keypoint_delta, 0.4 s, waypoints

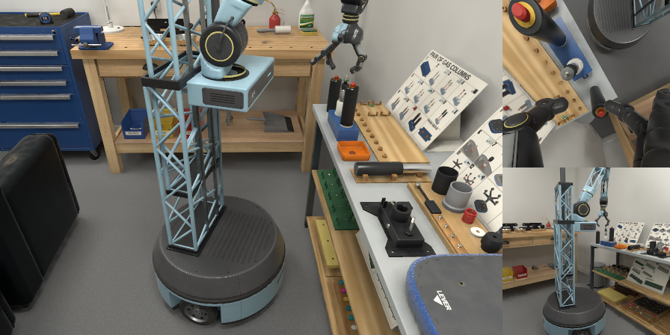R 374 464 1443, -1 100 0, -83 -1 56, 61, tips 0 -43 168, 30 121 160, 0 42 170, -30 125 157. Base. Camera 1450, 0 55 84, 100 -1 0

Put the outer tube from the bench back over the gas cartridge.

R496538581497499503504500498t500499500i500505495m500500501r500500500 B500500500
